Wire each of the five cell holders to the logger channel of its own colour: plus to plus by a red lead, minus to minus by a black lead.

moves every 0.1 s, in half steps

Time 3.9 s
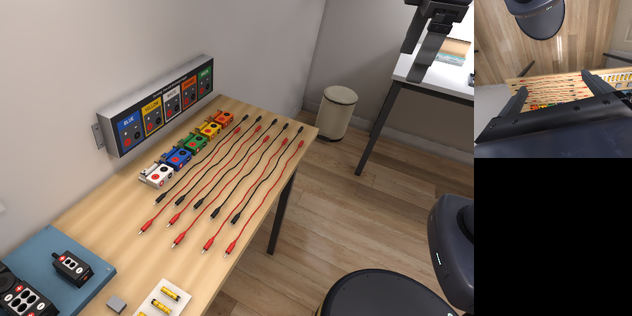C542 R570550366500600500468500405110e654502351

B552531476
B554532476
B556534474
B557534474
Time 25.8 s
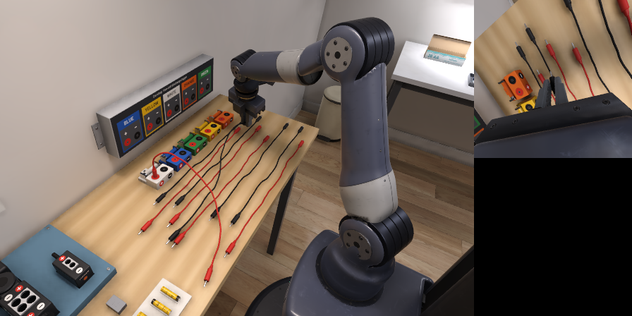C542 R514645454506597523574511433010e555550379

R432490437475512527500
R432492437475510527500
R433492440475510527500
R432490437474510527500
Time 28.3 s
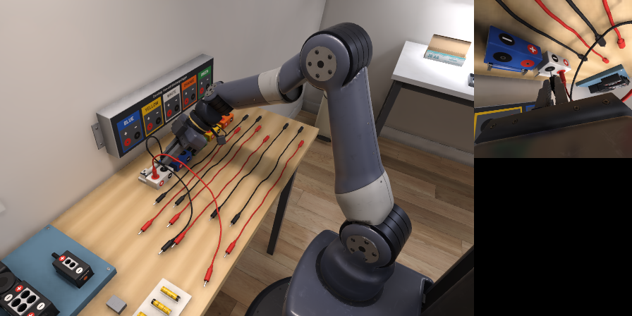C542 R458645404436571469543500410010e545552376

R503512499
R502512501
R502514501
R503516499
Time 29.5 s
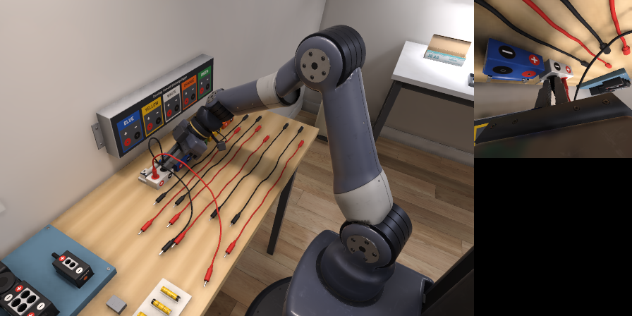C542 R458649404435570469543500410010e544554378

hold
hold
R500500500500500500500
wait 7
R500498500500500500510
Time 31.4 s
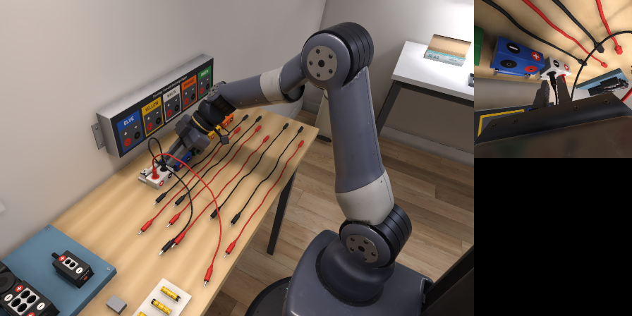C542 R461645405439573470545501410017e547552376

R545460525518494480500
R553468532522490478500
R557478537523490476500
R562486537524490474500
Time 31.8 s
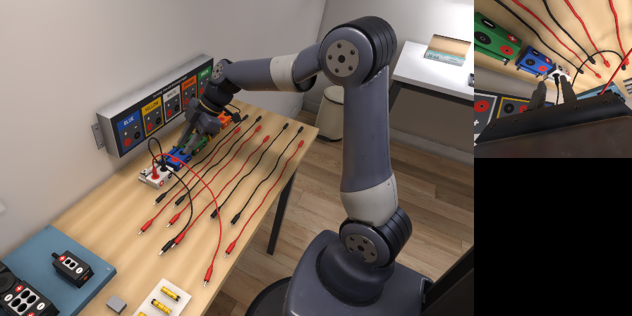C542 R472638412453586479551507414030e553548372

R561492539524490474500
R563496540524490474500
R563498540524490474500
R563498540524490474500
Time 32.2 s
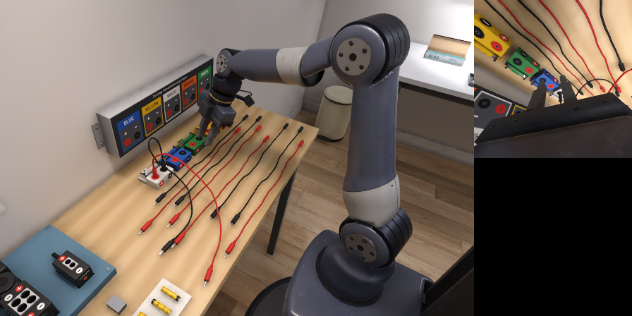C542 R486636421472596492559511420030e556546369

R560500540523490476500
R559500538523490476500
R561500539524490474500
R561500539524490474500
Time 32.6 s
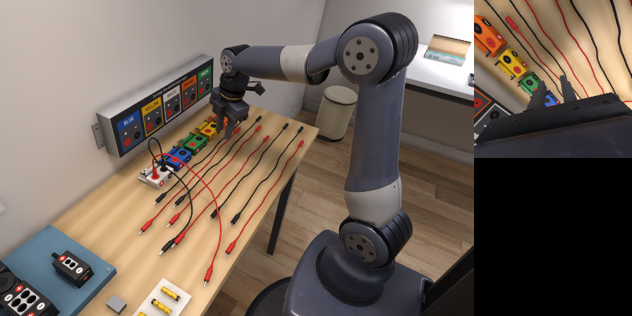C542 R499637429490599508567513427030e558545368

R561500539524490474500
R561498539524490474500
R561498539524490474500
R562498541524490474500
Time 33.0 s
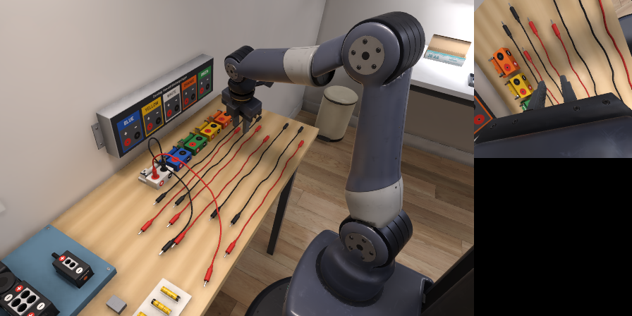C542 R512637438508596525575511435030e559544367

R563500540524490474500
R561502539525490475500
R559506538523490476500
R559514538524490474500
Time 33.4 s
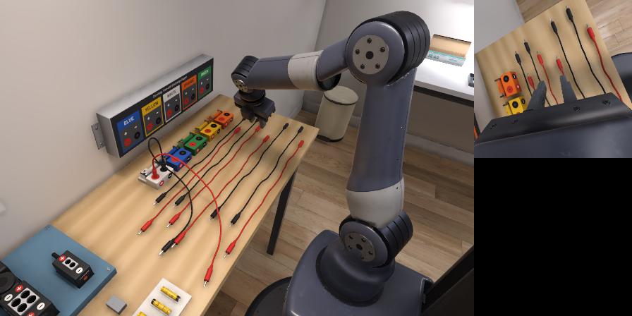C542 R526637447523587543581507442030e561544366

R554528535524490474500
R543542529523490476500
R525546516521492479500
R509542505515494485500
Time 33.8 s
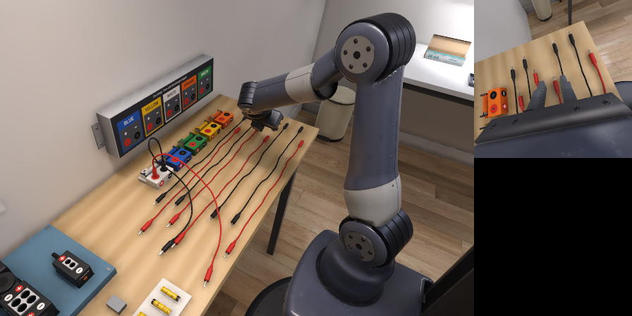C542 R535645453533574559586501449030e557546371

R503534499508496491500
R503526499
R502516501
R500508500
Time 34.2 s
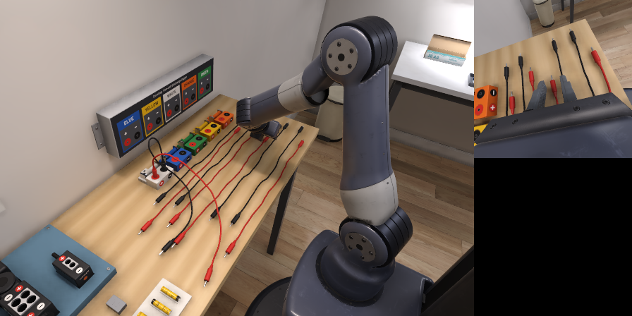C542 R535651453535570562587499451030e553548374

hold
R501502498
hold
hold
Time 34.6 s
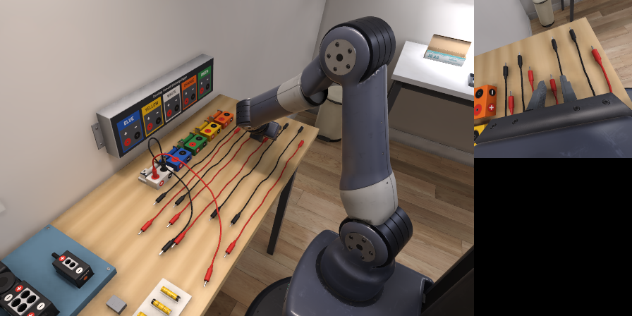C542 R535652453535570562587500451030e553549375

R502500501502500501487
R500508504
R499516506
R497518505499500502500
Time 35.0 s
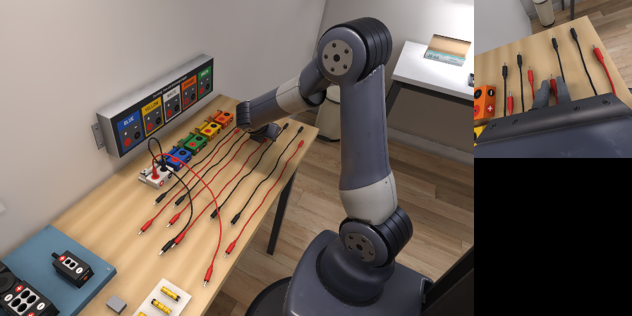C542 R535654454535570562587500451017e552550376

R499516502
R500514500
R501510498
hold
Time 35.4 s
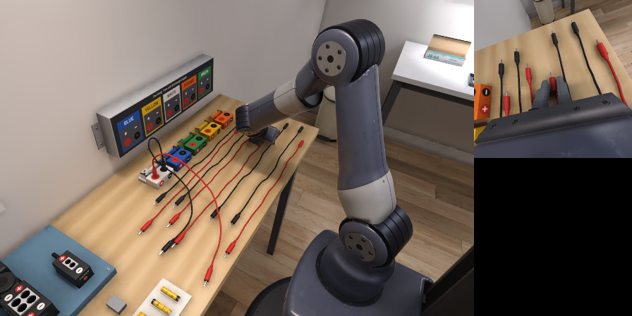C542 R535657454535570562587501450017e550551378

R500502500
R500500500500500500483
hold
hold
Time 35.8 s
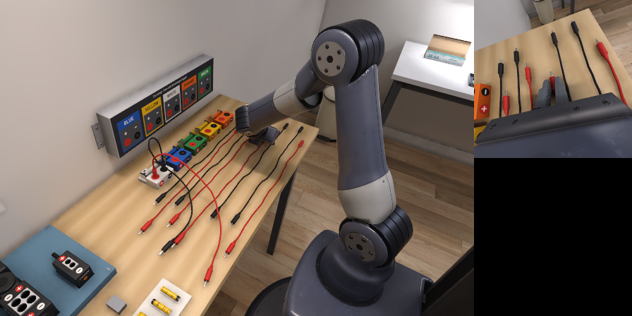C542 R535657454535570562587500450010e550551378

hold
hold
R502488501499500502500
R500474500495502504500
R491466492490506510500
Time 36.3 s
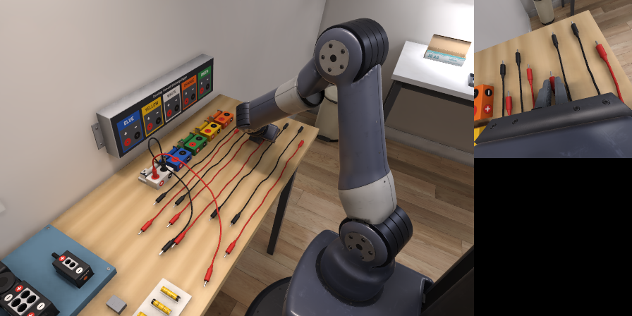C542 R534655454534572561587501450010e552550376

R478464486483508518500
R463468479480508523500
R453474474476510526500
R447480468475510525500
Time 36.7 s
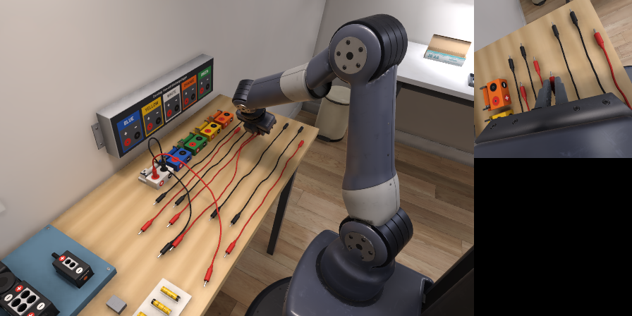C542 R527648450525585547582507444010e556547372

R444484469475510527500
R442488468475510527500
R443492466474512527500
R445492467475512525500
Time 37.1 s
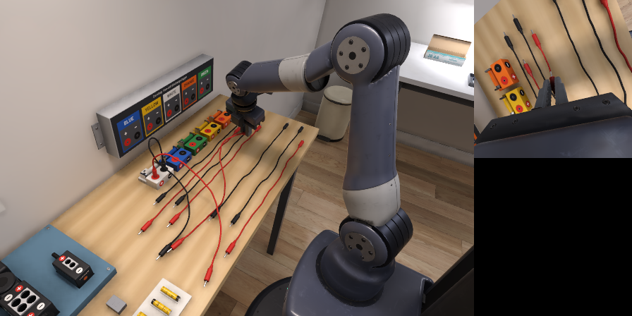C542 R514645443510595528576511436010e556546371

R444490469475510527500
R444490469475510527500
R445492467475510527500
R445492467476510526500
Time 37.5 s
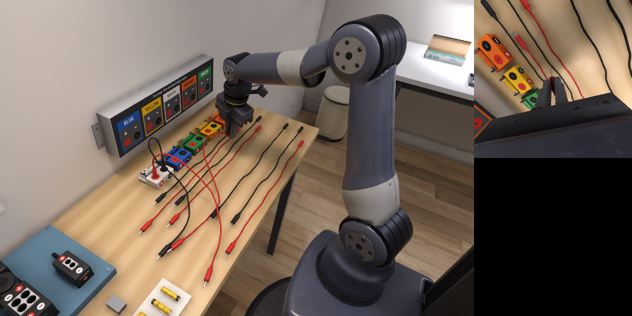C542 R501643436492599510568513428010e556547373

R444490469475512527500
R444492469475510527500
R444490469475510527500
R445490467474510527500
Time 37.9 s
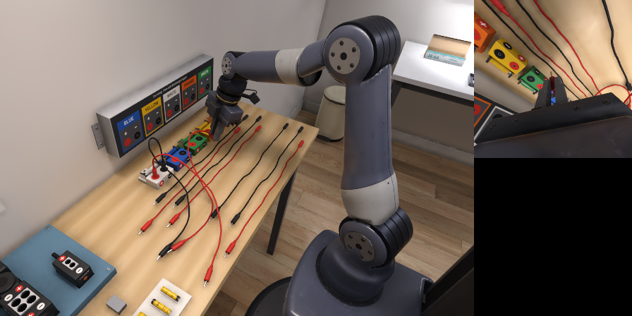C542 R489641429473596493559512420010e554548375

R445490467474510527500
R443492466475512527500
R443492466476512526500
R443494466475510527500
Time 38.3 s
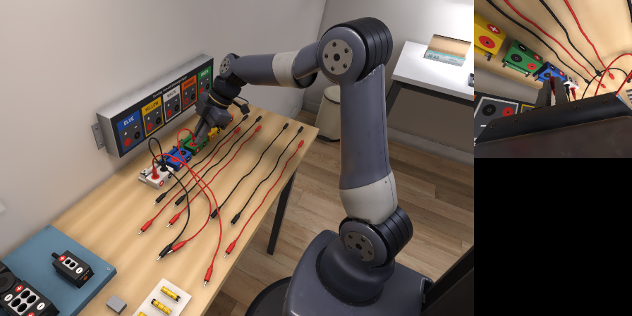C542 R476640421453586479550506414010e552550377

R446496470476510526500
R453502474480508523500
R466506479485506519500
R478512486490504510500
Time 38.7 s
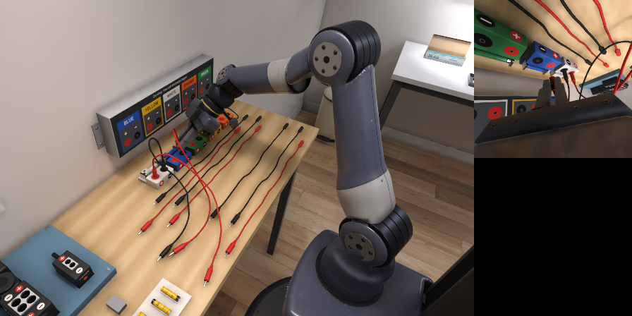C542 R466640416438573470544501410010e549552379

R489516491495502504500
R496516495
R501510498
hold
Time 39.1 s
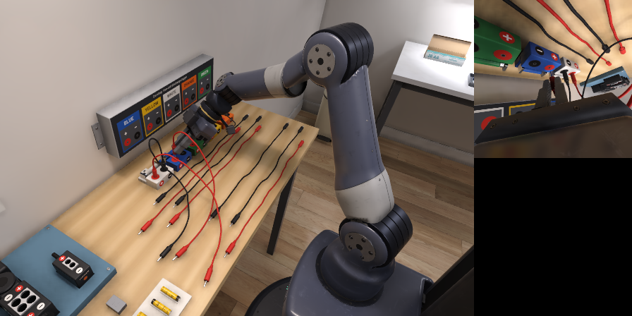C542 R464643415437571469543500410010e548553381

R502500501
hold
hold
hold
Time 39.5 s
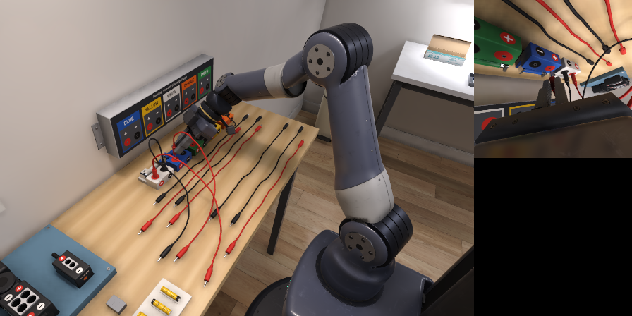C542 R464644415437571469543500410010e548553381

hold
hold
hold
hold
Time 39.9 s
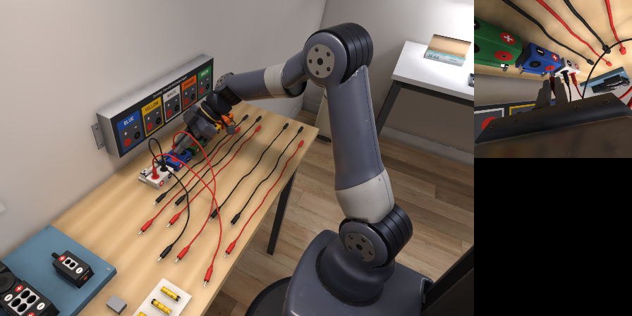C542 R464643415437571470543500410010e548553381

hold
hold
hold
hold
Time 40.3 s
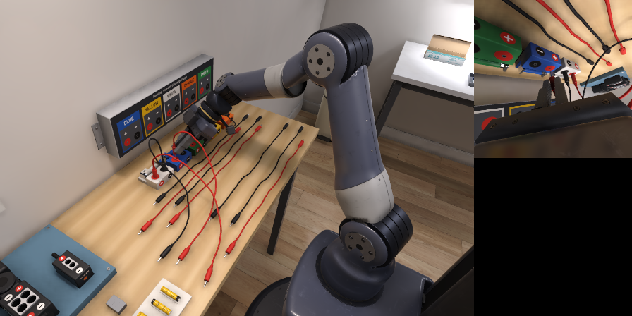C542 R464643415437571470543500410010e548553381

hold
hold
R501504498
R499508497
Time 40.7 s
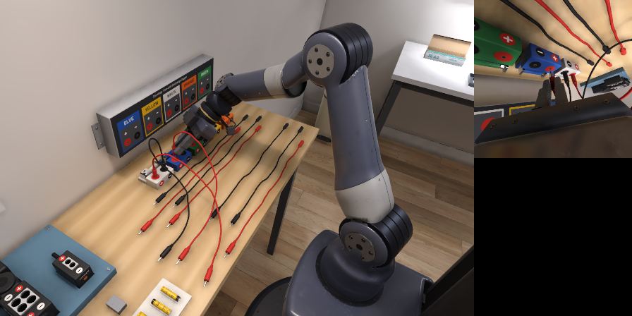C542 R464644415437571469543500410010e547553381

R499510497
R501510498
R503512499
R502514501
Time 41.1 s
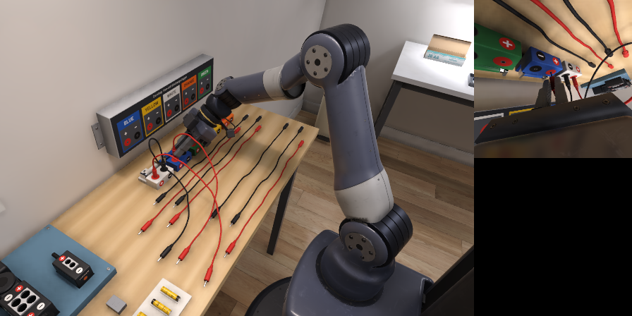C542 R464646415436571470543500410010e547554382

R501518498
R501518498
R501520498500500500500
R501524498
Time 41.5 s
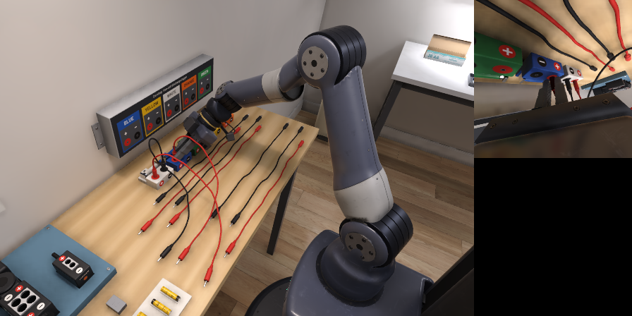C542 R464649415436570469543500410010e546555383

R501520498
hold
R501512498
R502504497
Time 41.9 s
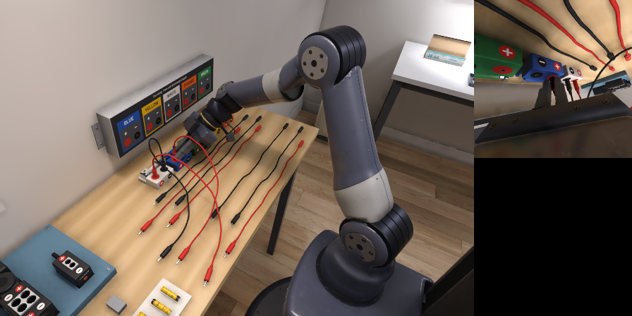C542 R464649415435570469543500410010e546555383

hold
R502502497
hold
hold
hold
R501498498500500500500
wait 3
R501498498500500500510
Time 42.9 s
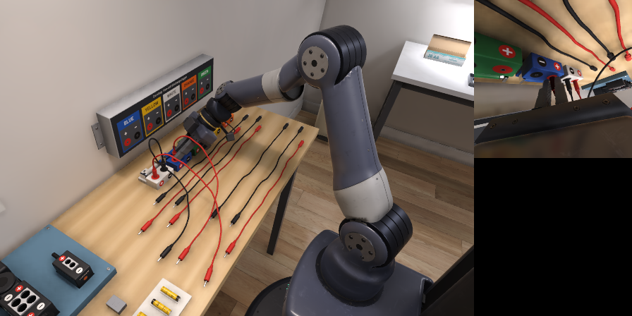C542 R464649415436571470543500410010e546555383

R501498498500500500507
hold
R502500501
R503496502
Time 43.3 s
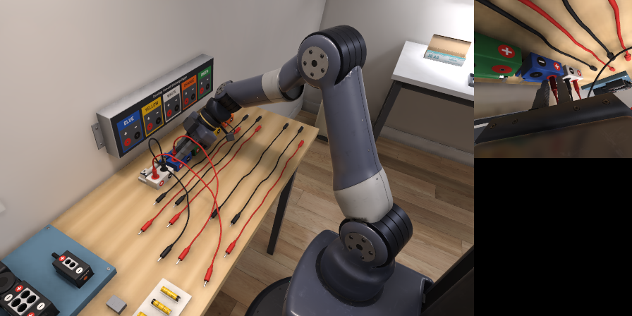C542 R464649415436571470543500410017e546555383

R511486504
R522472506502498497513
R537458512507496492500
R553452516513494485500
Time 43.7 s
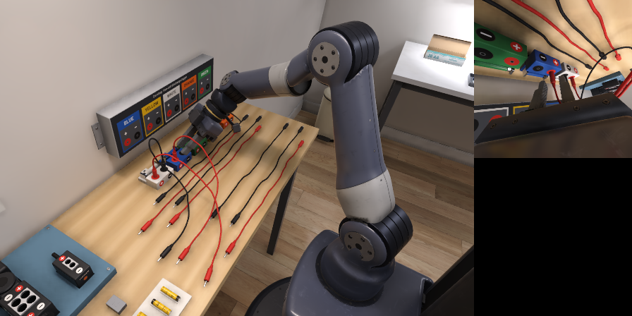C542 R470642417440574471545502411030e550552380

R572458520519492479500
R585470520523490476500
R595482519523490476500
R600492517522490473500
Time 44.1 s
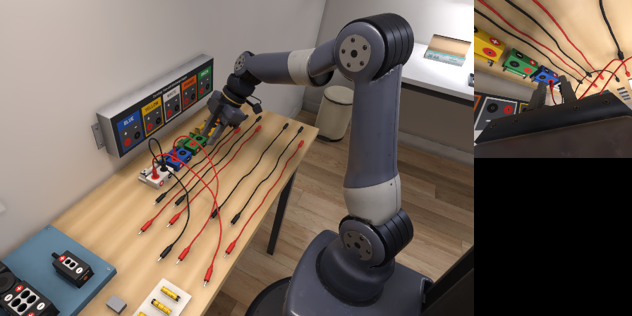C542 R488636421456588481552508415030e558546373

R600498517523490472500
R599500516524490474500
R599500516524490474500
R599500516524490474500
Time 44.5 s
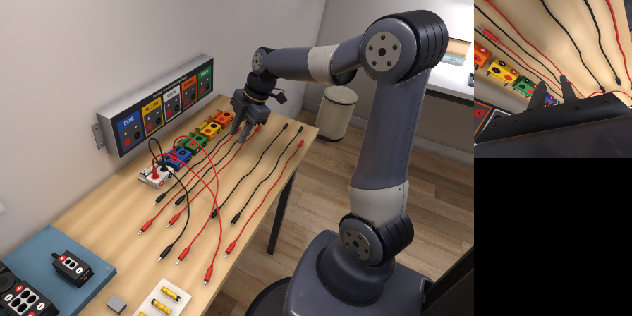C542 R510636425474597495560511421030e566542365

R597500515524490474500
R598500518525490473500
R597500520523490472500
R595500526522490473500
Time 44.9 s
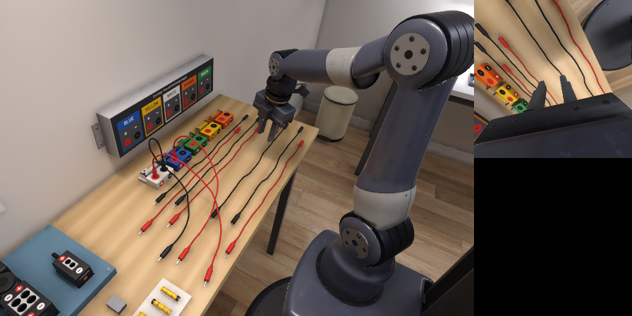C542 R531636429494599511568512427030e572540358

R590500536524490474500
R587500549525490473500
R576500561522490473500
R568502570522490473500
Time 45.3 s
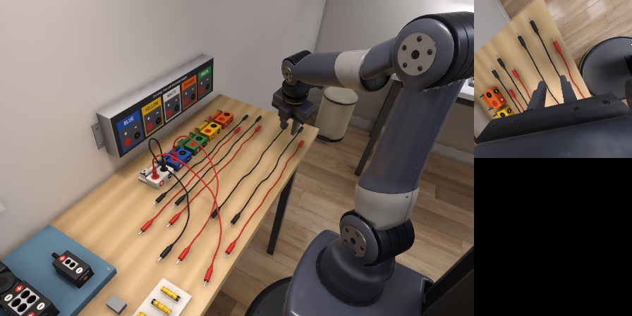C542 R549636440511596528575510435030e574540356

R561502580525490473500
R554500583525490473500
R552502584524490474500
R550510583525488475500
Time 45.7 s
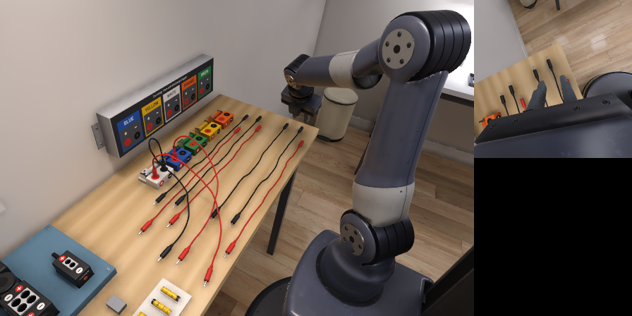C542 R561637458526585545581506442030e572541364

R546528578525488475500
R537544564523490476500
R522554538518492480500
R509552517513494485500
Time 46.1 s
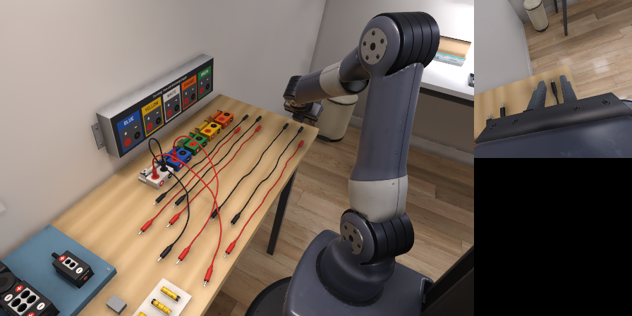C542 R568646470536572559586500448030e569545376

R500542504
R497528501504498497500
R501516498
R501508498
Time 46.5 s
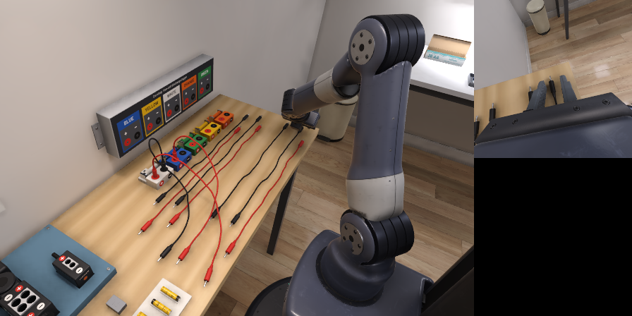C542 R568651470537570561586499449030e567548381

R500504500
hold
hold
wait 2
R495508504499500502487
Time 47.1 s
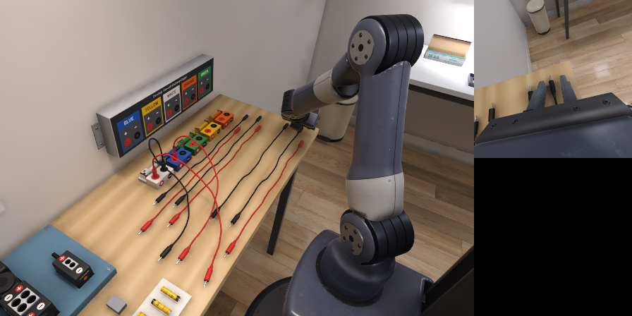C542 R568652470536570561586500449030e567548381

R492518507
R493520505
R497518501
R500514500
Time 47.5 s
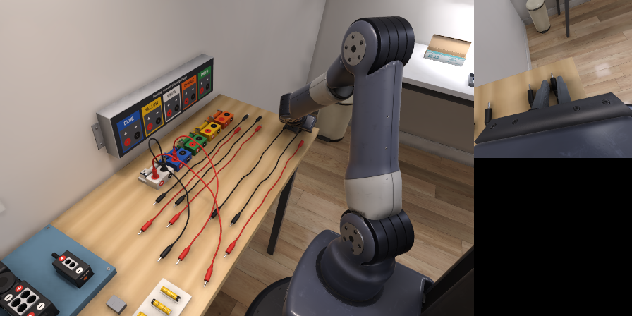C542 R567656471536571561586500449017e565550384

R503510499
R501504498
R501502498
hold
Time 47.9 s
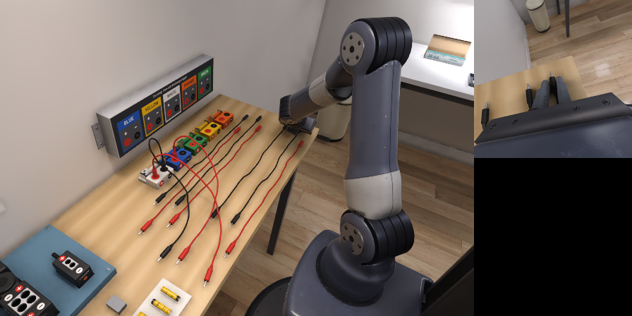C542 R567657471536571561586500449017e565550385

hold
R500500500499498502483
hold
R500500500500500500500
hold
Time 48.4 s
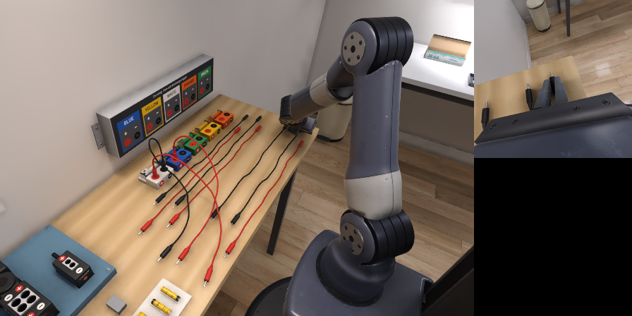C542 R567657471535571561586500450010e565550385

R500498500
R500486500498500503500
R497470498495502504500
R483462490490506510500
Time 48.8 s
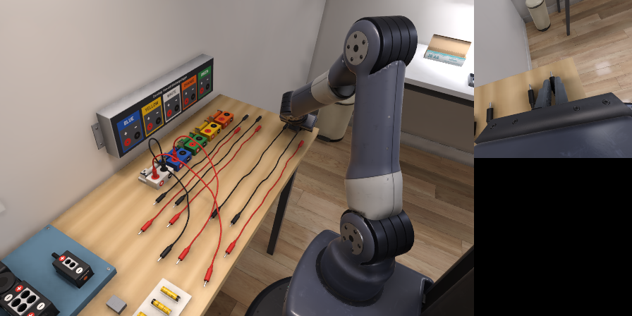C542 R566654471535572560586501449010e566549383

R462460481484508516500
R445468471481508521500
R430476465476510526500
R423484461475510527500
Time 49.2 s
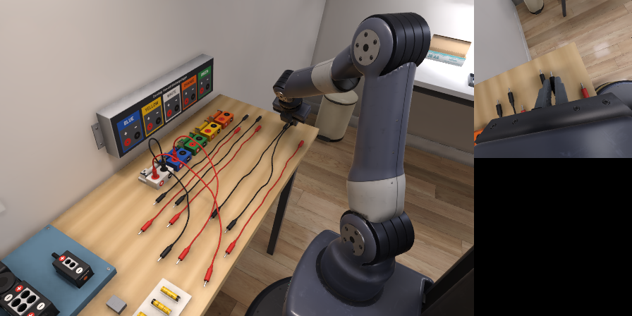C542 R555647465526585546582506443010e566546377

R420490459475510527500
R420492459474510527500
R421492460474510527500
R423492461475512527500
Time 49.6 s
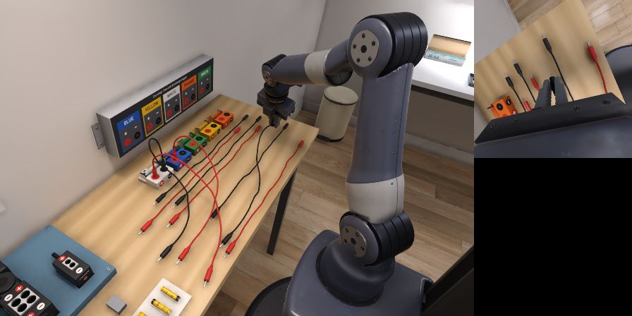C542 R537645457510596528576510435010e564546375

R423492461475512527500
R423492461475510527500
R421492460475510527500
R422492459474512527500
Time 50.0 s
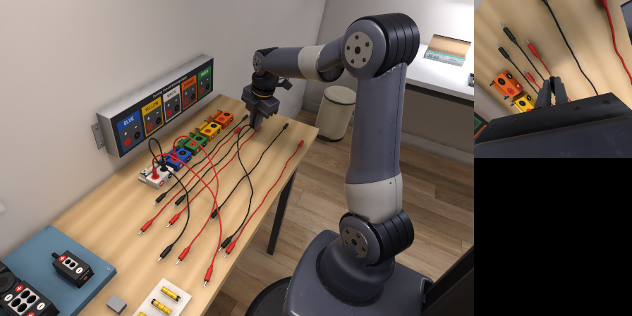C542 R519643448492599510568513428010e562547377

R424492460474512527500
R423492461475510527500
R423490461476510526500
R424492460476510526500
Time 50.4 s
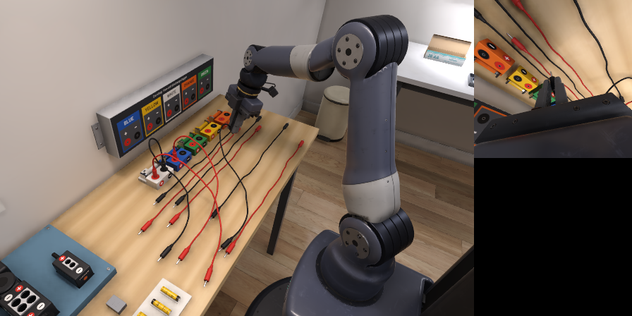C542 R502641439473596492559511420010e559549379

R421492460475512527500
R423490461475512527500
R423492461475510527500
R424494460475510527500
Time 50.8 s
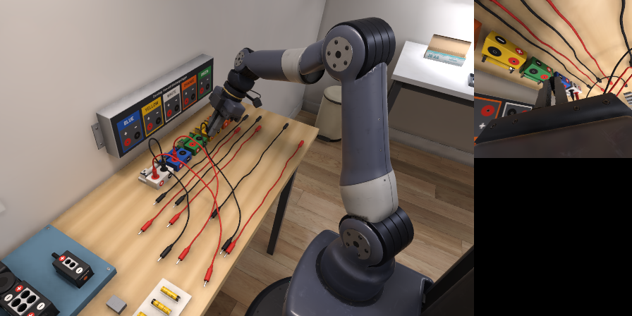C542 R484639431453586479551506414010e555551381

R426496461476510526500
R436502467478510522500
R450510474483508518500
R470516483490504510500
